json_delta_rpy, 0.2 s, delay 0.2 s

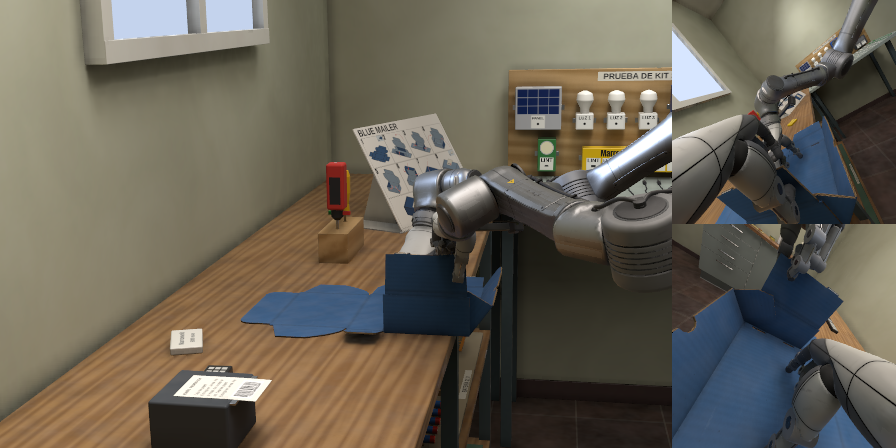R 668 -10 15, -1 2 -100, 28 96 2, 72, tips 9 -11 132, 16 107 136, 6 47 81, -11 44 71. L 595 109 124, 12 -40 -91, -24 88 -41, 25, tips 15 -22 122, 17 -79 124, 7 -47 80, -11 -43 71. Base. Camera 424 1776 566, 22 -95 -21, -98 -22 -3

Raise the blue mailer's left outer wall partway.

{"right": {"grip": 0.54}, "left": {"position": {"x": 3.0, "y": 18.8, "z": 16.4}, "rotation": {"roll": 2.3, "pitch": 0.5, "yaw": -1.2}, "grip": 0.21, "thumb": {"thumb_x": 0.9, "thumb_y": -0.5, "thumb_z": 0.1}}}
